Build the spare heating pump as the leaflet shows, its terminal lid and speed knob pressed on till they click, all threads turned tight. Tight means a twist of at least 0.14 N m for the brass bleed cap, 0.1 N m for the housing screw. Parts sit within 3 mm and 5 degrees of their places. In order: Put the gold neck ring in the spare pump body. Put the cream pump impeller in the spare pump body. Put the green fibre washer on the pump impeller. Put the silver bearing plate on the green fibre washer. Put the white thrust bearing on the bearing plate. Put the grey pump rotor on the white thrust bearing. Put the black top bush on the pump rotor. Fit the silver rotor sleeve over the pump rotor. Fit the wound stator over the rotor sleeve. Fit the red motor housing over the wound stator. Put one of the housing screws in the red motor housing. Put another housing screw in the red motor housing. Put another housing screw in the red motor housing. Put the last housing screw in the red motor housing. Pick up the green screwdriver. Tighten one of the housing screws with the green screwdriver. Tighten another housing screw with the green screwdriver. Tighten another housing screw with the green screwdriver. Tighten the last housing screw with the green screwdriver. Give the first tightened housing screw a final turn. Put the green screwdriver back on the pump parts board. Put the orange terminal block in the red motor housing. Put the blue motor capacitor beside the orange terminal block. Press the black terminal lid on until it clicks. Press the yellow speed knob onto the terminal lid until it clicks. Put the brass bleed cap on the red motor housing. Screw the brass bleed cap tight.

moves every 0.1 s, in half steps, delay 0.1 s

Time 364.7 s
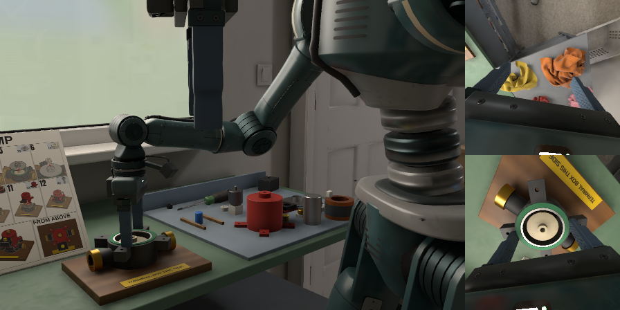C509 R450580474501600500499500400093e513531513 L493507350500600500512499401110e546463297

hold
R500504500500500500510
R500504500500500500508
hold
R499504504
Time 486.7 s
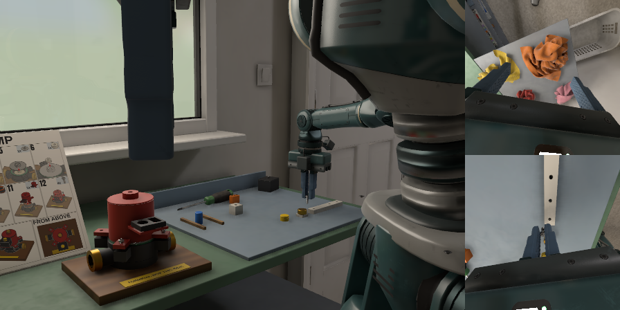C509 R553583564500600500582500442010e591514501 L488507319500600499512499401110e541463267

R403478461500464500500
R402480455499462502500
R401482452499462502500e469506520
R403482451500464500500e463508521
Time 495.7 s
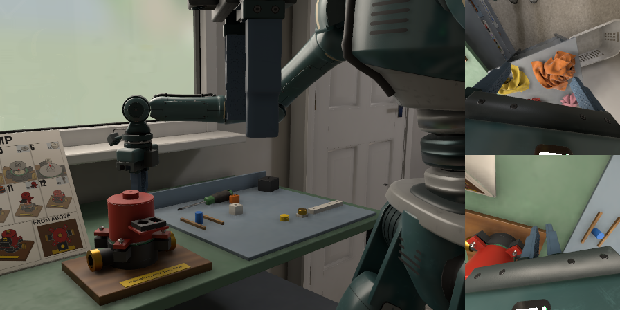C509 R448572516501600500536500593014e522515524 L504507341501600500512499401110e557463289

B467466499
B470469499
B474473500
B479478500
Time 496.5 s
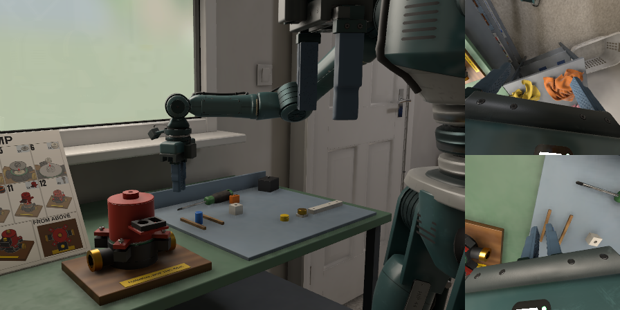C509 R467572541501600499536500593014e541515549 L523507366500600499512499401110e575463313

hold
hold
hold
R513502524500526500522
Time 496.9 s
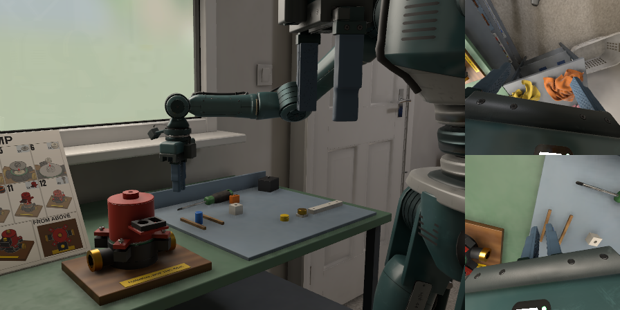C509 R467572540501600500536500593014e541515549 L523507365500600500512499401110e575463313

R527506548500552500500
R534508566500566500500
R535508569499570502500
R536508570500574500500
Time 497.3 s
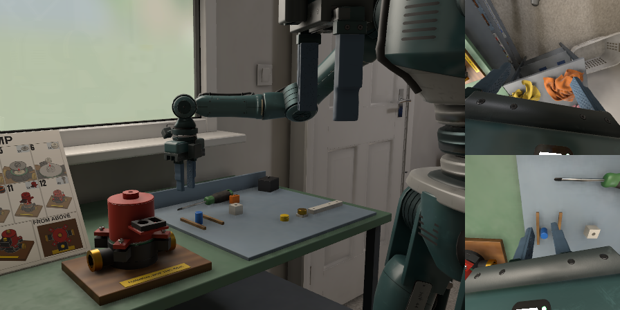C509 R471573549501600499563500578036e546515552 L523507366500600500512499401110e575463313

R536508567500572500500
R537510568500574500500
R536512567500572500500
R536512570500572500500
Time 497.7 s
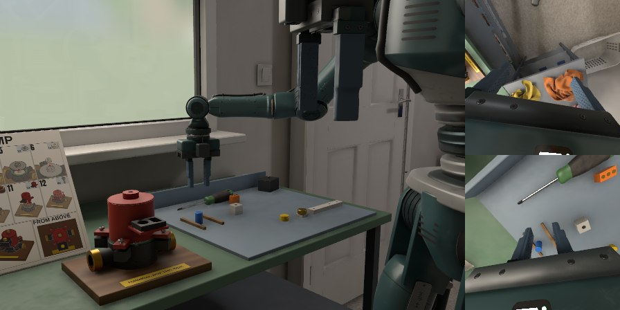C509 R479575563500600499594500535036e554515557 L523507366501600500512499401110e575463313

R536512570502572501500
R537512568500574500500
R536514567500574500500
R536516567501572498500e512506501
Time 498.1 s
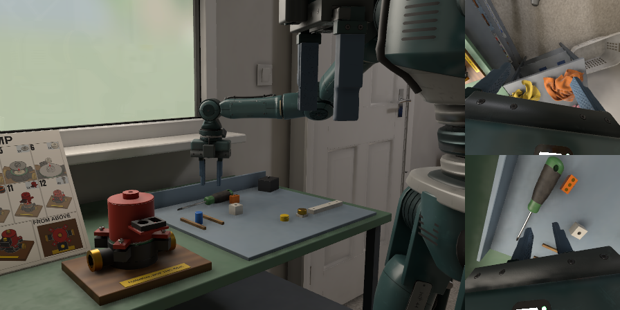C509 R487578578500600499598500481036e559515560 L523507366500600500512499401110e575463313

R534518566501570498500e507506497
R529524555500566500500
R525526545500556500500
R514518525500534500500
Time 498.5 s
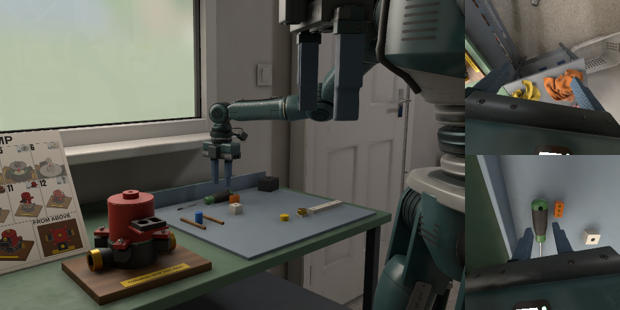C509 R494582592500600500576500435036e561516560 L523507366500600500512499401110e575463313

R505506511
hold
hold
hold
hold
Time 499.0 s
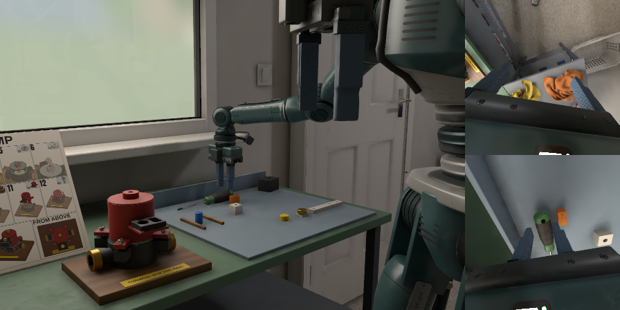C509 R496584595500600500565500424036e561516559 L523507366501600500512499401110e575463313

R500502497
R500508497
R500512497
R500512500500502500500
R500510500
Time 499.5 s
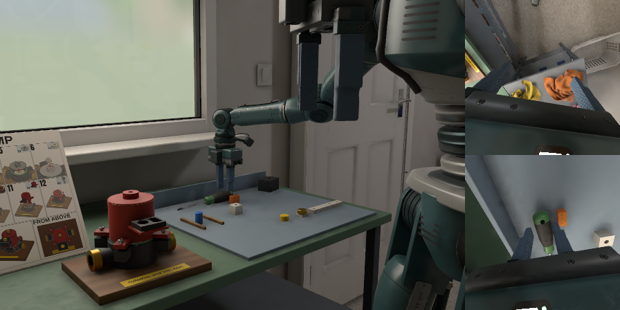C509 R496586595500600500565500424036e560517559 L523507366501600500512499401110e575463313

R500510500
R500512500
R500512500
R501512498
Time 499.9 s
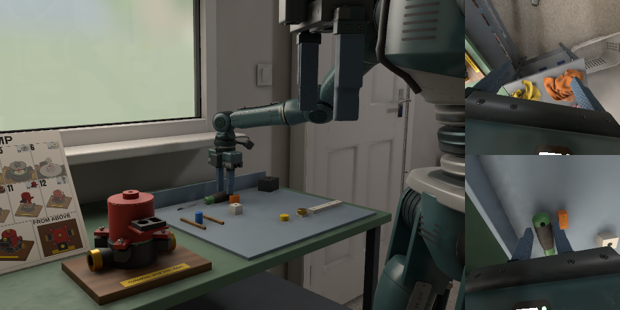C509 R496588595500600500565500424036e559517558 L523507366500600500512499401110e575463313

R501512498
R500512500
R499512502
R500512500
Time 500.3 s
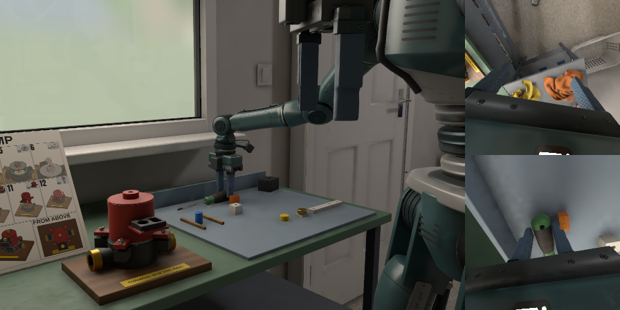C509 R496591595500600500565500424036e559518557 L523507366500600500512499401110e575463313

R500508500
hold
hold
R500500500500500500491
hold
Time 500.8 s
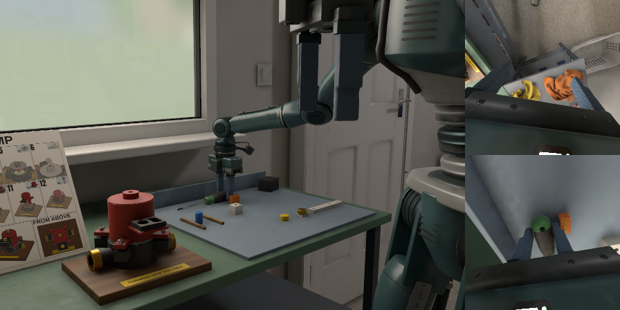C509 R496592594500600500565500424036e558518557 L523507366500600500512499401110e575463313

hold
hold
hold
R500486500500500500493
R500466500
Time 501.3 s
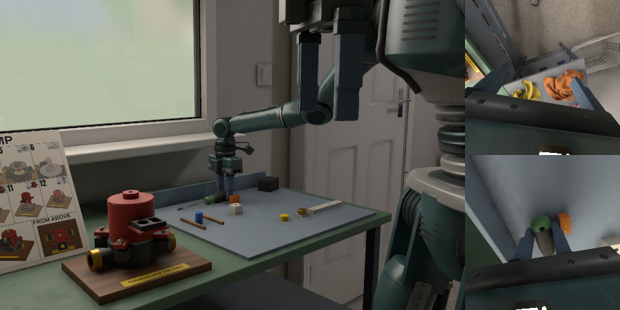C509 R496592594500600500565500424033e558518557 L523507366500600500512499401110e575463313

R506448502505486496504
R513442502513466489500
R525438506518448486500
R539438508522440483500
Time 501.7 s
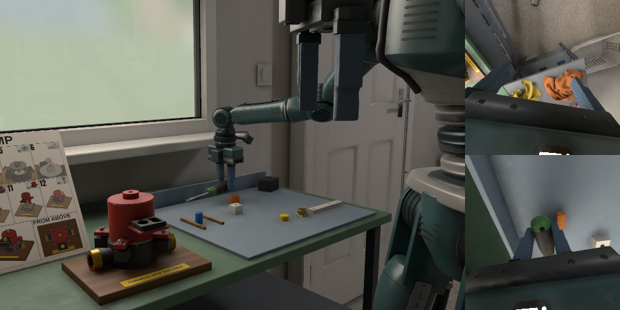C509 R497583595503600505573501432033e562516560 L523507366501600499512499401110e575463313

R552442510525436486500
R557448509525436489500
R560456506526434491500e591470523
R561462507528434495500e601486506
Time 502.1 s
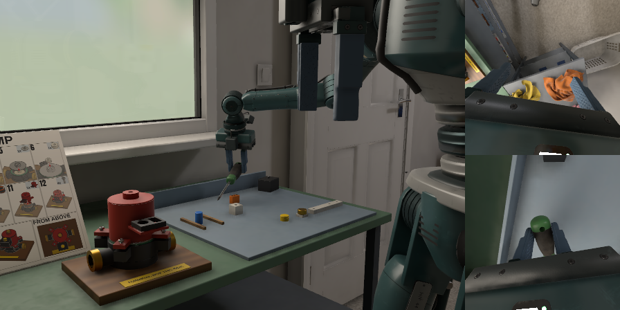C509 R508570597507597525596501472033e577507569 L523507366501600500512499401110e575463313

R566470507530436499500e614488495
R567474509529436504500e622482486
R569482507528436505500e630486469
R569490507527436510500e633506440
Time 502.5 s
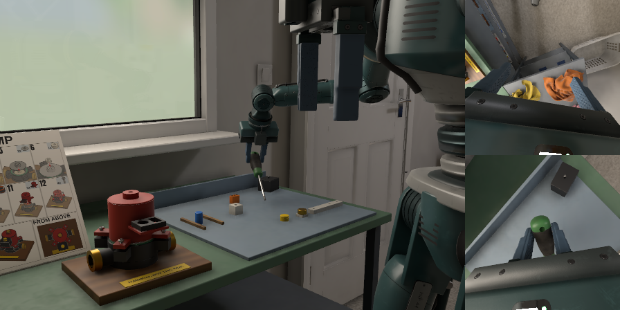C509 R521563599490589544598501520033e600504568 L523507366501600500512499401110e575463313

R555506505525440510500e616524423
R539524503522446511500e587530422
R520526502514464508500e548522446
R507516500507484505500
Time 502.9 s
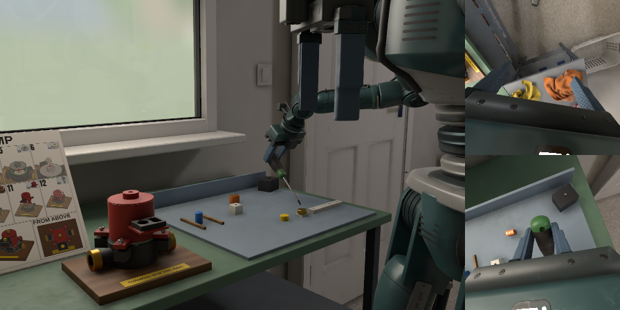C509 R533564600463579549580500560033e624507554 L523507366500600500512499401110e575463313

hold
R501502498
R500500500500500500507
R502508497e501512491
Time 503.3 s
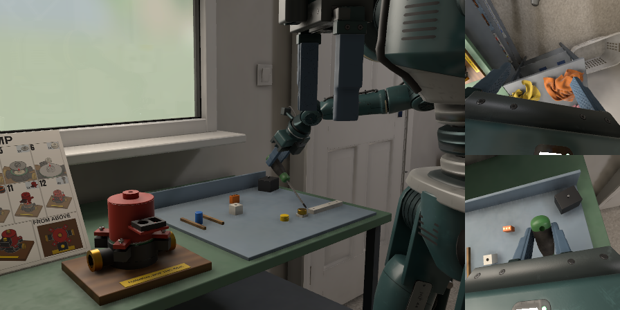C509 R534566600458576549575500566033e627508551 L523507366501600500512499401110e575463313

R506520492e501530474
R514522483e509530463
R522512476
R524494473495502497500
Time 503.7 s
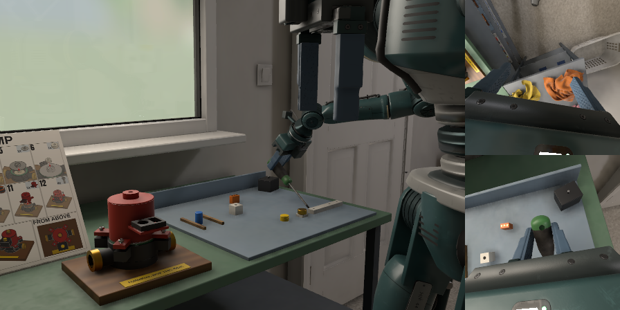C509 R535569598458577549575500566033e627513547 L523507366500600499512499401110e575463313

R525476476487502491500e515478506
R529466469478500482507e510480510
R538458461474500474500e505488506
R546456452472498470500e501500498
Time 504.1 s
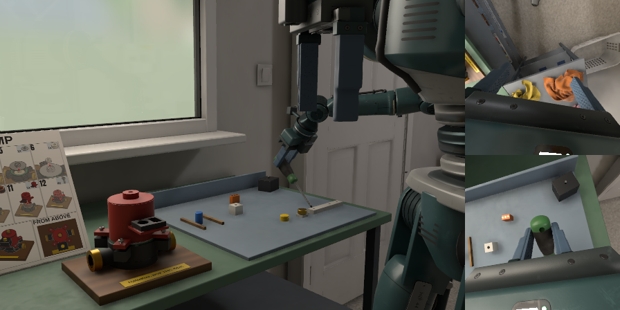C509 R540564593462582543576501565034e631510546 L523507366501600499512499401110e575463313

R550458447469498471500e497510493
R549466444470500474500e491518491
R550472443470500474500e496506499
R552480441470500474500e501490508
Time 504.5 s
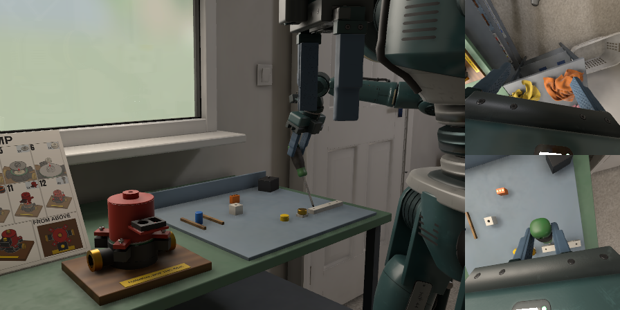C509 R549555582479595524576500565032e631512544 L523507366500600499512499401110e575463313

R553490439470500474500e505482511
R545506451475500477500e504488505
R530522468482500484500
R516528484490500490500
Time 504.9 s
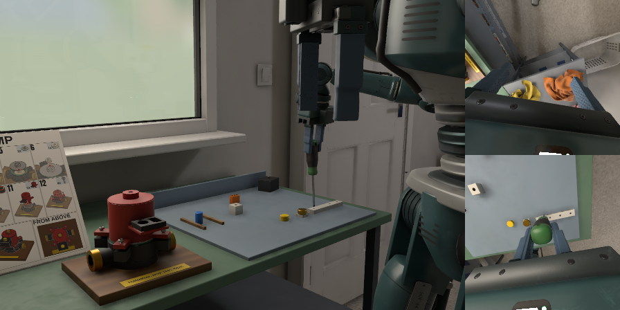C509 R559552570496600505575500566032e632510545 L523507365500600500512500401110e575463313

R506522495
hold
hold
R499510502500500500490
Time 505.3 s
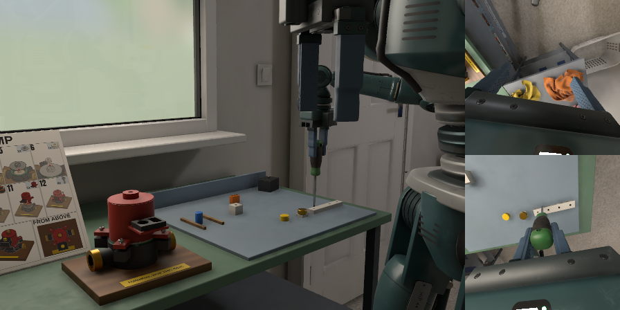C509 R561554568500600500575500566032e632509545 L523507365500600500512500401110e575463313

hold
R499506502
R500490503
R500470503
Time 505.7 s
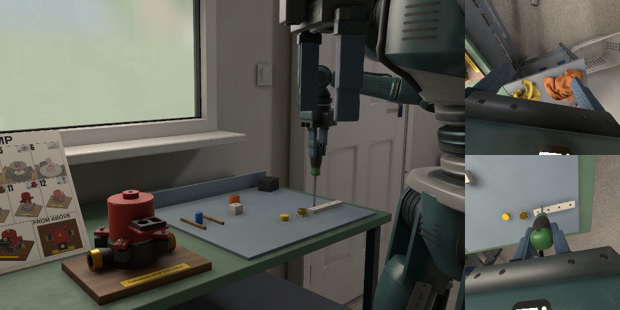C509 R561554568500600500575500566031e632509545 L523507365500600500512500401110e575463313

R500452500
R498450499
R498468499
hold
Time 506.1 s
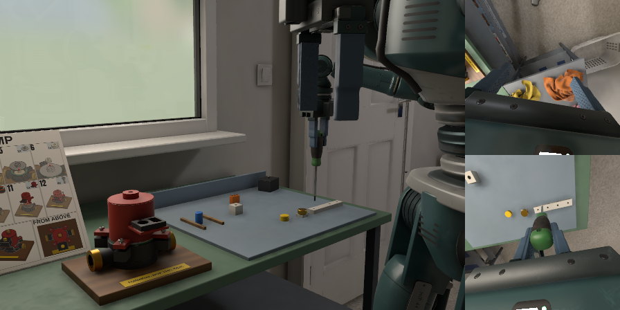C509 R561546568500600500575500566031e632507547 L523507366500600500512499401110e575463313

hold
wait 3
R499500502
hold
hold
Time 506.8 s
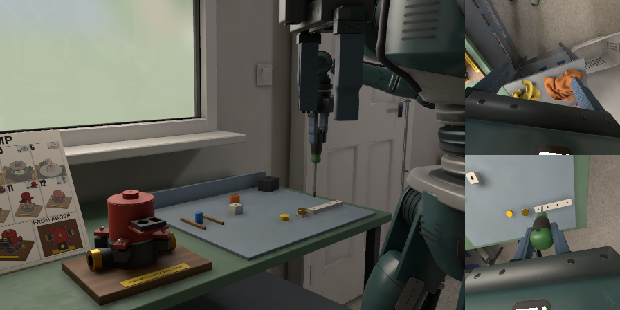C509 R561545568500600500575500566031e631507548 L523507366500600500512499401110e575463313

hold
B505499500
B516497501
B528494503
B531492503
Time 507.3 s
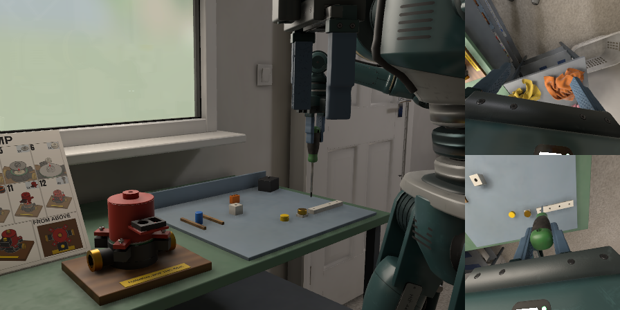C509 R557545568499600500575500566031e629507548 L520507366500600500512500401110e573463313

B523494502
hold
hold
R504498498
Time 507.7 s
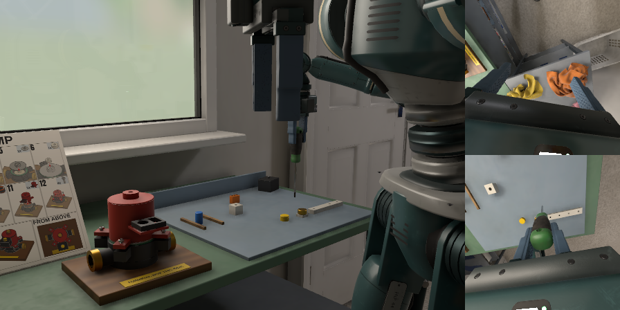C509 R548545569500600500575500566031e618507549 L511507367501600499513499401110e564463314

hold
hold
hold
hold
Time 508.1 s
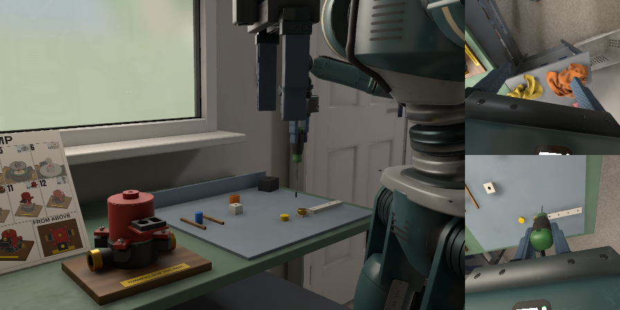C509 R548545569500600500575500566031e619507549 L512507366501600499513499401110e565463314

R477496481498492506500
R453492462495482511500
R437488448491474516500
R430486443489472519500
